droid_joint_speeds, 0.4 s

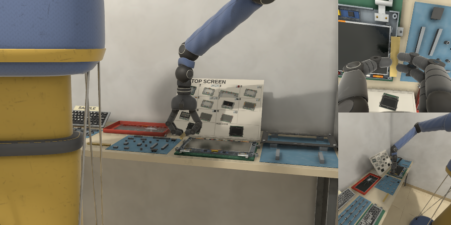R joints 70 72 -106 107 -57 -16 52, 541 -534 41, 0 0 -100, 35 94 0, 10, tips 0 -17 158, 15 15 159, -15 15 159. Torso joints 915. Base. Camera -1107 -268 442, 98 -12 -18, -12 -99 0

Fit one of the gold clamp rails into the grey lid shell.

[-0.05, 0.00, 0.00, -0.03, 0.05, -0.03, 0.04, 0.96, 0.000, 0.000, 0.000, 0.000, 0.000, 0.000, 0.000, 0.000, 0.000, 0.000, 0.000, 0.000, 0.000]
